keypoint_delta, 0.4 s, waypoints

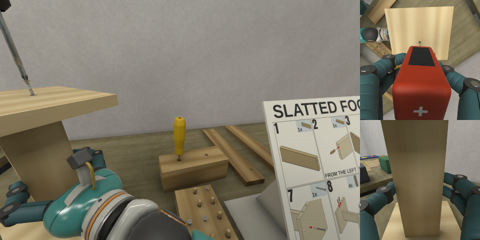R -227 172 180, -88 -1 48, 48 0 88, 63, tips 0 -42 145, 12 38 146, -12 38 146. L -226 -134 200, -1 100 -3, -84 1 54, 35, tips 0 26 144, 12 -25 146, -12 -26 146. Base. Head 0 22. Camera 1069, 0 38 93, 100 0 0

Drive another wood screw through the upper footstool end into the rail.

R500500500507500513493500487t500550478i500456485m500457485 L500506500512500492487500508t500456476i500540479m500539481 B500500500
